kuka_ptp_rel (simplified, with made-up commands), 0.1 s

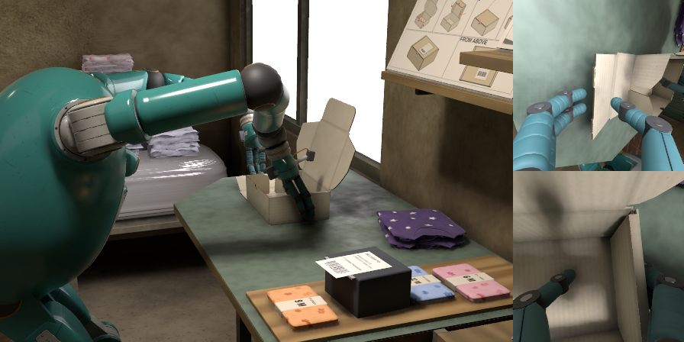R joints 126 47 -106 99 -101 66 -3, 575 -94 24, 35 -12 -93, -8 -99 10, 67, tips 0 -42 145, 12 42 147, -12 42 146. L joints 90 73 -71 77 -49 66 -79, 576 222 37, -2 -65 -76, -3 -76 65, 34, tips 0 26 146, 12 -25 147, -12 -25 146. Torso joints 390. Base. Camera -38 -1553 571, 31 91 -27, 95 -32 0

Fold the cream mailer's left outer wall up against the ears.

R: GRIP(66.0)
R: SET_thumb({thumb_x 0.0, thumb_y -1.1, thumb_z 0.0})
R: SET_middle({middle_x 0.0, middle_y 1.1, middle_z 0.0})
L: PTP_REL {A1 0.32, A2 -0.86, A3 -0.14, A4 0.74, A5 -0.74, A6 -0.96, A7 1.44}
L: GRIP(34.2)
